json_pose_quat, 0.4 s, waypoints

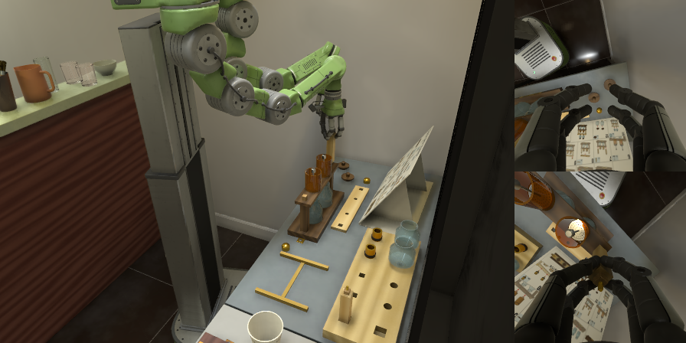R 401 244 248, 0 0 -100, -48 88 0, 0, tips 19 -6 146, 18 7 145, -18 8 146, -18 -8 146. L 374 488 239, 0 0 -100, 53 85 0, 25, tips 18 20 146, 18 -20 146, -18 -20 147, -18 20 146. Base. Camera 424 -1077 878, -20 84 -51, 98 20 -6
{"right": {"position": [0.401, 0.244, 0.248], "rotation": [0.000, -0.245, 0.970, -0.001], "gripper": 0.000, "thumb": [0.019, -0.006, 0.146], "index": [0.018, 0.007, 0.145], "middle": [-0.018, 0.008, 0.146], "ring": [-0.018, -0.008, 0.146]}, "left": {"position": [0.374, 0.488, 0.239], "rotation": [0.000, -0.277, -0.961, 0.001], "gripper": 0.025, "thumb": [0.018, 0.020, 0.146], "index": [0.018, -0.020, 0.146], "middle": [-0.018, -0.020, 0.147], "ring": [-0.018, 0.020, 0.146]}, "base": [0.000, 0.000, 0.000]}

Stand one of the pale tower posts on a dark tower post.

{"right": {"position": [0.400, 0.243, 0.237], "rotation": [-0.001, -0.245, 0.969, -0.002], "thumb": [0.018, 0.009, 0.138], "index": [0.020, -0.014, 0.134], "middle": [-0.016, -0.015, 0.134], "ring": [-0.016, 0.015, 0.134]}, "left": {"position": [0.375, 0.489, 0.239], "rotation": [0.002, -0.275, -0.961, 0.000], "thumb": [0.018, 0.021, 0.147], "index": [0.018, -0.020, 0.147], "middle": [-0.018, -0.020, 0.146]}}
